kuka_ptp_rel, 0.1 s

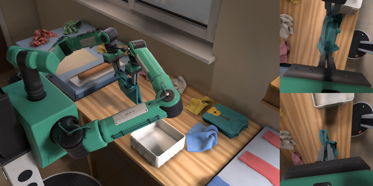R joints 110 30 -89 99 -69 93 -19, 548 -74 259, -1 9 -100, -100 -1 1, 8. L joints 92 29 -66 103 99 -101 -14, 540 60 262, 5 -22 -97, -100 0 -5, 7. Torso joints 489. Base. Camera -238 -954 1114, 53 57 -62, 73 -68 0

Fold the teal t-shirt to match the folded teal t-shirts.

R: GRIP(4.9)
L: GRIP(4.2)
